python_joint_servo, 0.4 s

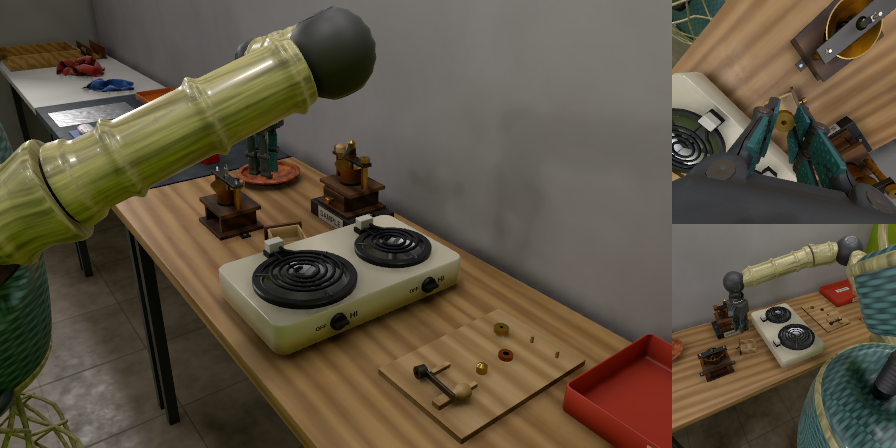R joints 114 23 72 102 110 77 -44, 690 54 205, 0 1 -100, 88 47 0, 22. Torso joints 630. Base. Camera 22 -1004 667, 57 69 -44, 77 -64 -1
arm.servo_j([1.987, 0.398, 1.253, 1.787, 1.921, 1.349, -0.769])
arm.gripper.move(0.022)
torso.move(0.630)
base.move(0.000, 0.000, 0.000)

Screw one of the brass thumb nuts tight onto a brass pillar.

arm.servo_j([1.943, 0.238, 1.284, 1.707, 1.910, 1.329, -0.751])
arm.gripper.move(0.000)
